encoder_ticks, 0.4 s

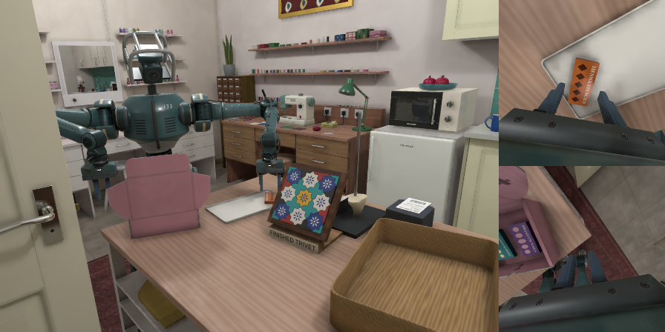R joints 110 44 -118 108 -80 73 -123, 437 -197 128, -1 0 -100, 4 -100 0, 24. L joints 103 82 -120 104 87 -72 2, 386 446 57, 1 0 -100, -33 -94 0, 63. Torso joints 357. Base. Camera 1650 55 557, -93 22 -29, 25 97 -4
3295,2552,708,3278,1134,2882,644,24,3218,2981,683,3228,3044,1224,2076,63,357,0,0,2048

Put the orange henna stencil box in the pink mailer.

3294,2552,707,3278,1133,2880,644,24,3173,2955,644,3204,3032,1311,2087,60,357,0,0,2048
